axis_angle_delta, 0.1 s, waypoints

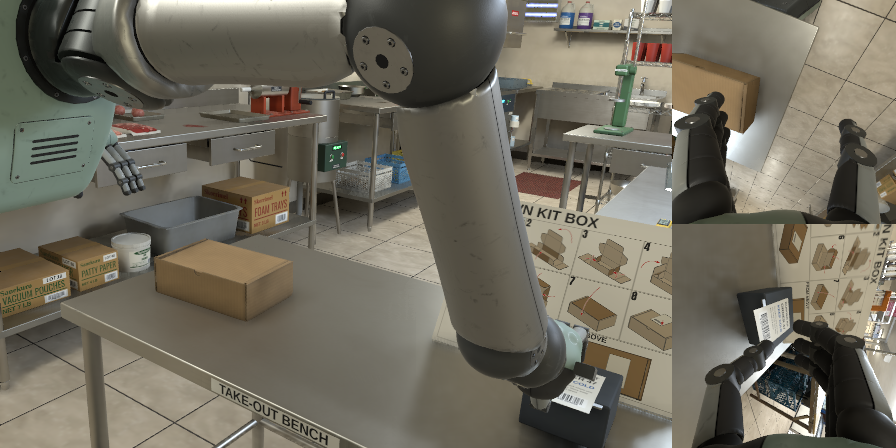R 387 -641 150, 87 -4 -50, 50 -4 87, 22, tips 0 -21 144, 23 19 146, 0 19 147, -23 19 146. L 473 311 216, 4 -21 -98, -17 96 -21, 126, tips 0 76 145, 23 -74 147, 0 -74 147, -23 -74 147. Base. Camera -371 -724 546, 83 46 -30, 50 -87 5

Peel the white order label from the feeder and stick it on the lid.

right position: 0.6 -0.6 -3.8; rotation: -0.11 -0.99 -0.07 6.5; thumb: 0.0 0.0 0.0; index: 0.0 -0.1 0.0; middle: 0.0 -0.1 -0.1; ring: 0.0 0.0 0.0
left position: 0.2 -0.1 -0.1; rotation: 0.36 0.93 -0.02 0.1; thumb: 0.0 -0.1 0.1; middle: 0.0 0.0 0.0
base: 0.0 0.0 0.0
